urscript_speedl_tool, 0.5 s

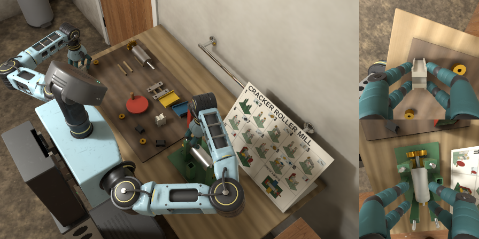R 70 1096 671, -1 100 2, 87 0 49, 31, tips 19 -24 130, 19 23 130, -19 23 130, -19 -23 130. L -476 1244 1171, 0 100 0, 61 0 79, 20, tips 19 18 131, 19 -18 131, -19 -18 131, -19 19 131. Base. Camera 2119, 0 82 57, 100 1 0

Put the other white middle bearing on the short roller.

speedl(in_tool([0.223, -0.046, 0.019, 0.05, 0.08, 1.32]), a=5) # right
rq_move(180) # right
set_thumb([0.000, -0.018, 0.008]) # right
set_index([0.000, 0.032, 0.011]) # right
set_middle([0.000, 0.032, 0.011]) # right
set_ring([0.000, -0.029, 0.009]) # right
speedl(in_tool([-0.001, 0.000, -0.045, 0.00, 0.00, 0.00]), a=5) # left
rq_move(250) # left
set_thumb([0.000, -0.018, -0.009]) # left
set_index([0.000, 0.029, -0.017]) # left
set_middle([0.000, 0.029, -0.016]) # left
set_ring([0.000, -0.028, -0.014]) # left
set_base([0.000, 0.000, 0.000])
